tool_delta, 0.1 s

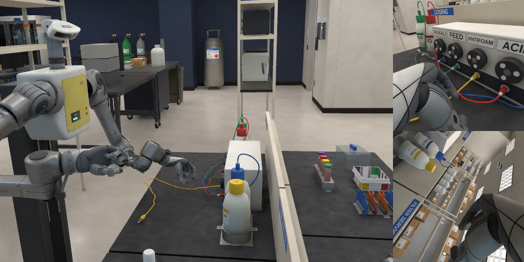R -203 364 964, 89 2 -46, 46 -10 88, 19, tips 16 26 122, 17 75 123, 7 47 80, -11 44 71. L -48 677 1597, 45 85 -27, -60 6 -80, 18, tips 16 -26 122, 17 -75 123, 7 -47 80, -11 -44 71. Base. Camera 772, -1 27 96, 100 3 0

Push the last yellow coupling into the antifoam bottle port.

R500500500500500500499t500501500i500500500m500500500r500500500 L493542490488501524501t500501500i500500500m500500499r500501500
